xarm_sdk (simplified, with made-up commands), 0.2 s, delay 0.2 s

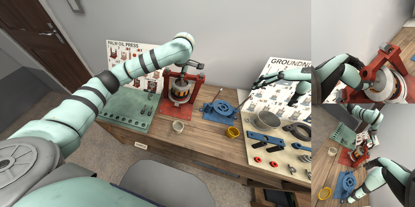R 466 -255 293, -1 0 -100, 50 87 0, 81, tips 13 -10 103, 18 89 104, 3 90 105. L 592 36 214, -1 -2 -100, -100 6 1, 36, tips 13 -15 104, 17 -64 105, 3 -63 105. Base. Head 18 46. Camera 152 23 568, 54 22 -82, 30 -95 -5
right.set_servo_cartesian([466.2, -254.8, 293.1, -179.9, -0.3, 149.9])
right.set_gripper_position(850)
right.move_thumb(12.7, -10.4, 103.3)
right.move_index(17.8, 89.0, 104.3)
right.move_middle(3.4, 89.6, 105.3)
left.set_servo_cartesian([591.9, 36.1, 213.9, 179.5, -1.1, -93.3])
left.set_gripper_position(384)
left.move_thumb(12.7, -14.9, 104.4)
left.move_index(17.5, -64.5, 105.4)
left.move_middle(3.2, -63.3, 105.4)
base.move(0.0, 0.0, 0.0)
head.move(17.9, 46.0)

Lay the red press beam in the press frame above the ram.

right.set_servo_cartesian([466.3, -254.7, 293.2, -179.9, -0.3, 149.9])
right.move_thumb(12.6, -10.3, 103.3)
left.set_servo_cartesian([591.6, 36.4, 213.9, 179.4, -1.1, -93.4])
left.set_gripper_position(486)
left.move_thumb(12.7, -7.5, 104.5)
left.move_index(17.6, -71.5, 105.8)
left.move_middle(3.1, -70.2, 105.6)
base.move(-0.1, 0.0, 0.0)
head.move(17.8, 46.0)
